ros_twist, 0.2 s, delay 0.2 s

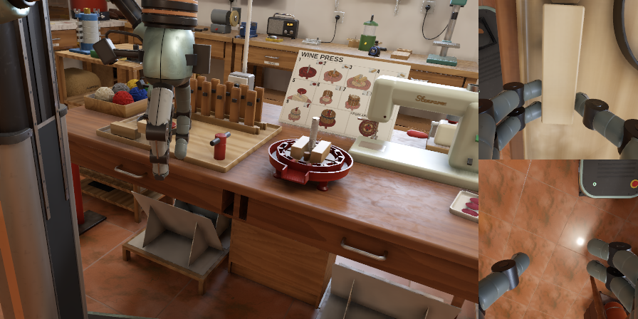R 245 -270 279, 0 -9 -100, -5 99 -9, 54, tips 0 -36 145, 12 35 146, -12 35 146. L 66 400 70, -1 1 -100, 39 92 0, 24, tips 0 21 145, 12 -20 146, -12 -20 146. Base. Camera 345 -691 470, -3 91 -41, 99 6 8

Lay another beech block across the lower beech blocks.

right_twist: {linear: {x: 0.000, y: 0.000, z: 0.000}, angular: {x: 0.00, y: 0.00, z: 0.00}}
right_gripper: {position: 0.055}
right_thumb: {thumb_x: 0.000, thumb_y: 0.000, thumb_z: 0.000}
right_index: {index_x: 0.000, index_y: 0.000, index_z: 0.000}
right_middle: {middle_x: 0.000, middle_y: 0.000, middle_z: 0.000}
left_twist: {linear: {x: 0.225, y: -0.060, z: 0.075}, angular: {x: 0.00, y: 0.00, z: 0.00}}
left_gripper: {position: 0.009}
left_thumb: {thumb_x: 0.000, thumb_y: 0.000, thumb_z: 0.000}
left_index: {index_x: 0.000, index_y: 0.000, index_z: 0.000}
left_middle: {middle_x: 0.000, middle_y: 0.000, middle_z: 0.000}
cmd_vel: {linear: {x: 0.000, y: 0.000}, angular: {z: 0.00}}
